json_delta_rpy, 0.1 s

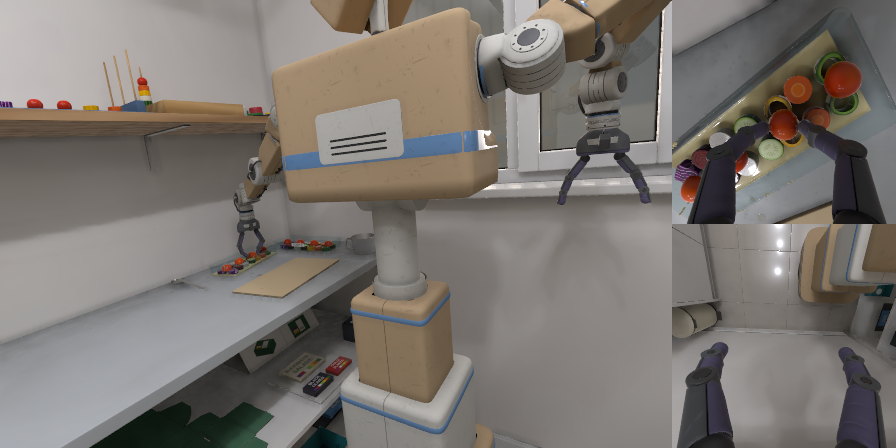R 248 -381 227, 0 0 -100, 0 100 0, 126, tips 0 -74 146, 0 74 147. L 217 773 37, 3 8 -100, 94 -35 0, 32, tips 0 24 146, 0 -24 147. Base. Camera -718 -367 381, 79 59 -18, 57 -81 -12

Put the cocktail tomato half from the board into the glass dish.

{"left": {"position": {"x": 0.3, "y": 0.1, "z": 0.0}, "rotation": {"roll": 0.2, "pitch": 0.0, "yaw": 0.0}, "grip": 0.29, "thumb": {"thumb_x": 0.0, "thumb_y": 1.7, "thumb_z": 0.1}, "index": {"index_x": 0.0, "index_y": -2.8, "index_z": 0.2}}}
